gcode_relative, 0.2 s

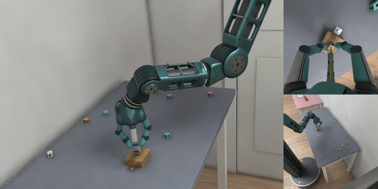R 331 388 60, 0 0 -100, -96 -30 0, 28, tips 0 -22 152, 20 11 152, -19 11 152. Camera -310 957 644, 64 -63 -43, -73 -67 -12

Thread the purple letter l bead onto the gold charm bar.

G91 G1 X0.0 Y0.0 Z0.0 A0.0 B0.0 C0.0 S33.3
